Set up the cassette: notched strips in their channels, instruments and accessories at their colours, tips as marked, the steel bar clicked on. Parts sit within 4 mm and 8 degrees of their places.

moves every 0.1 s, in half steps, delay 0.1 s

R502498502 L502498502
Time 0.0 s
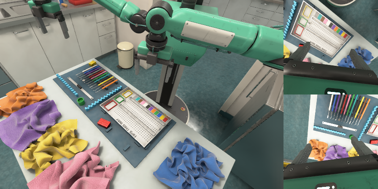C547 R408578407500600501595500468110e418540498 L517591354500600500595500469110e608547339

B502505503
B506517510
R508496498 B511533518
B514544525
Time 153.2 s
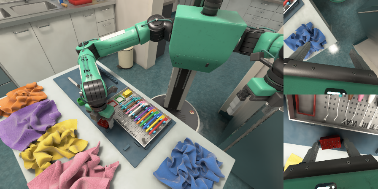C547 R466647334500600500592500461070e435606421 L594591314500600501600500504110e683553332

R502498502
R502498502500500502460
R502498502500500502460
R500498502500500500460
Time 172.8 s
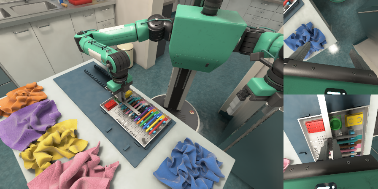C547 R486635361499600500568500573011e430598435 L593591314501600501600499504110e683553332

R595498455e532510394
R590498458e532488402
R569500468e525482428
R545504481e518494456
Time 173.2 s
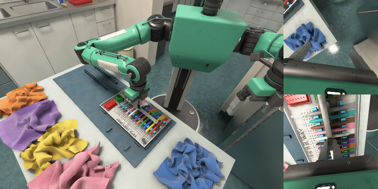C547 R505635351500600501568499573011e437601412 L594591314500600501600499504110e683553332

R521504492e512500477
hold
R502498502
hold
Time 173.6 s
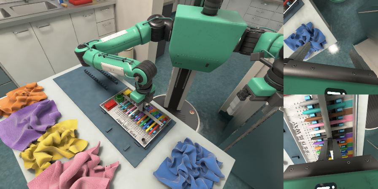C547 R509636349500600501568499573011e439600407 L594591314500600501600500504110e683552332

R500498502
R498502502498502500500
R498508502
R500514502
R500518502
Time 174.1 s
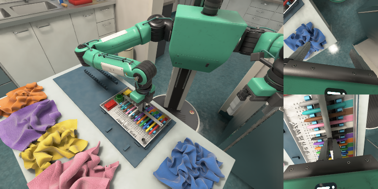C547 R509637349500600500569500573011e439601407 L594591314500600501600500504110e683553332

R500514502
R500508502
hold
hold
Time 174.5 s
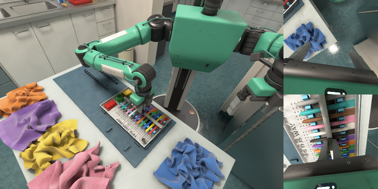C547 R509640349500600500569500573011e439602408 L594591314500600501600500504110e683553332

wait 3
R500500502
hold
R500498502
hold
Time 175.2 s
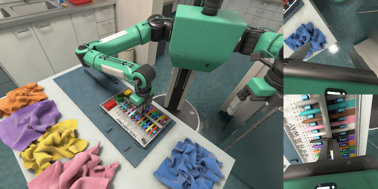C547 R509641349500600500569500573011e439602408 L594591314500600501600500504110e683553332

hold
R500504502
R500510502
R500516502
R500522502
R498524502
